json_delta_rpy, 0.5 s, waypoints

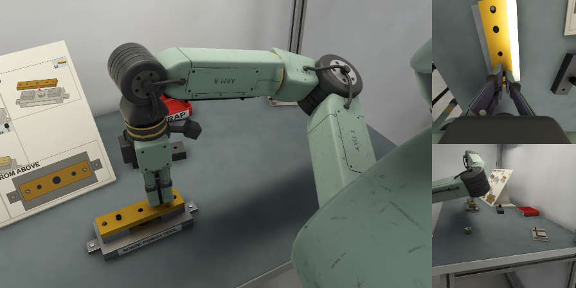R 572 116 73, 0 -1 -100, 96 -29 0, 4. Base. Camera 113 305 587, 63 -44 -64, -58 -81 -2

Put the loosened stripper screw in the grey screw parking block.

{"arm": {"position": {"x": 1.1, "y": -0.6, "z": 22.3}, "rotation": {"roll": 0.2, "pitch": 0.0, "yaw": -1.1}, "grip": 0.00}}
